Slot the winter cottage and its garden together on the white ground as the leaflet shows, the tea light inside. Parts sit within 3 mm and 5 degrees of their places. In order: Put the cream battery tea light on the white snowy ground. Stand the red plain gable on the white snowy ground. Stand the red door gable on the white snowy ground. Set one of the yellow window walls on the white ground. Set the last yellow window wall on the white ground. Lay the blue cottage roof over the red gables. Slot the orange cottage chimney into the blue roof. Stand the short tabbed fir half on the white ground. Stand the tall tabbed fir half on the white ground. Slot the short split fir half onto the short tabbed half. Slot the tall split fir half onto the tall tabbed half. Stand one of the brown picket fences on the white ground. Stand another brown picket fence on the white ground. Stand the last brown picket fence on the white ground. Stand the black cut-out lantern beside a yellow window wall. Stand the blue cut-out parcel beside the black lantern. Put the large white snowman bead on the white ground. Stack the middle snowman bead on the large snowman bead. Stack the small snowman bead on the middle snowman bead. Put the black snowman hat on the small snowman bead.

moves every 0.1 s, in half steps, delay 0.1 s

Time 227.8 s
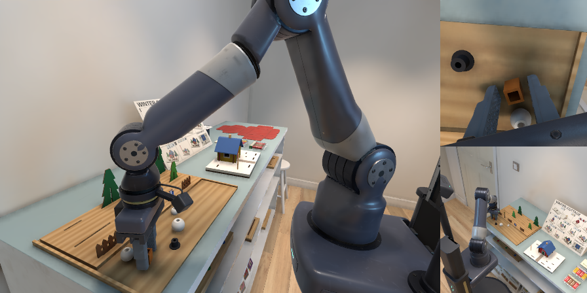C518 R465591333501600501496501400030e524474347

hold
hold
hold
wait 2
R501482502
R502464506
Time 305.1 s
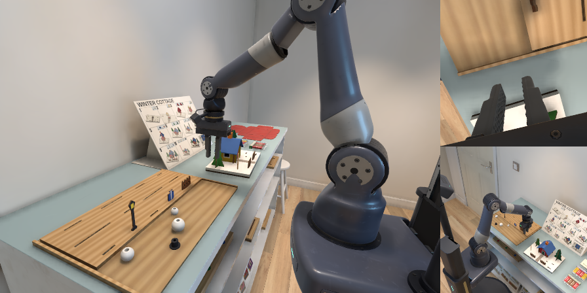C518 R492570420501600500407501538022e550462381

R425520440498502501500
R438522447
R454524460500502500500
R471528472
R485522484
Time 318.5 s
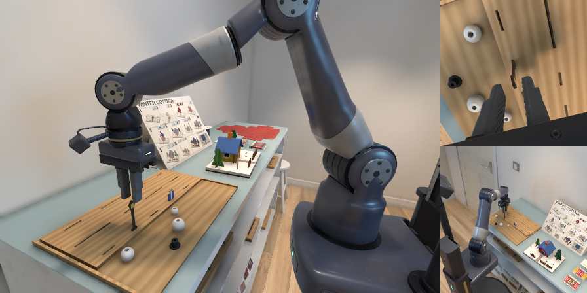C518 R451571354501600500408501539022e525472357

R501518502
R503510500
R503504500
hold
hold
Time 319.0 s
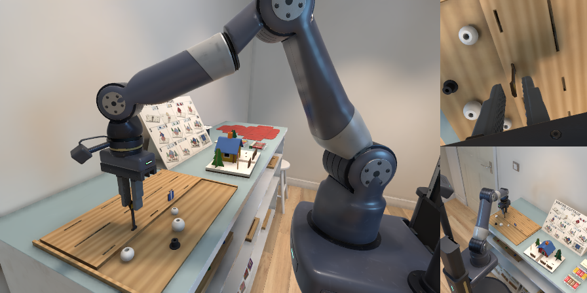C518 R451575354501600500408500539022e523473357

R501498502500500500478
hold
hold
hold
hold
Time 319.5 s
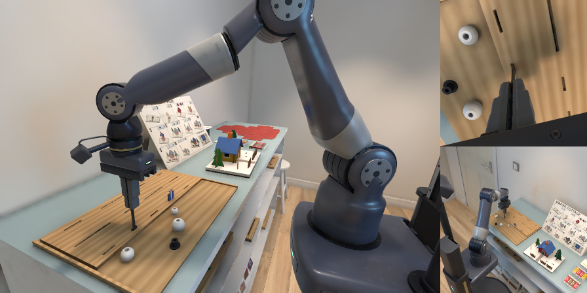C518 R451575354501600500408501539003e523473357

hold
R503496500
R503488500
R501482502
R501480502
R501484502
R503490500
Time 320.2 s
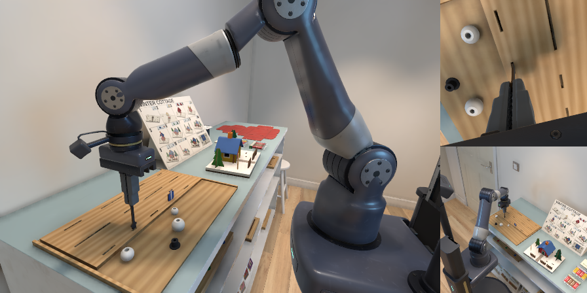C518 R451572354501600500408501539002e525472357

hold
hold
hold
R506486508
R512472519
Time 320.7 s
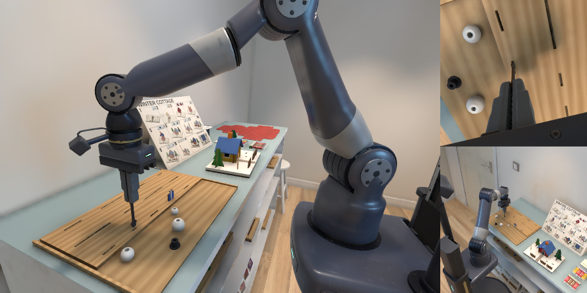C518 R451571354501600501408501539002e525472357

R524468534
R535474548
R547476563
R557476572500498500500
R566478578
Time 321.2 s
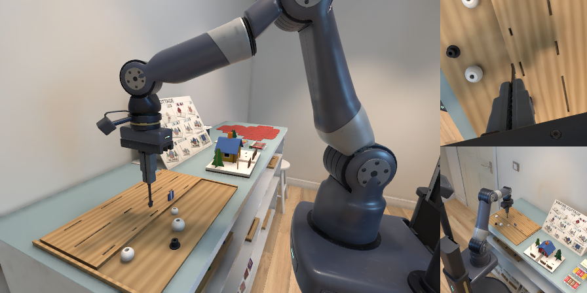C518 R460564366500600500408500539002e533467362

R570480580500498500500
R574484582
R577486579
R578486576502498499500
R577488579
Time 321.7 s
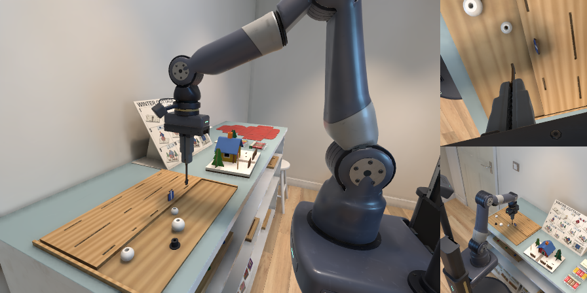C518 R479559387500600499407500538002e550460367

R577490579
R577490579
R577492579502498499500
R577494582
R574494582502498499500
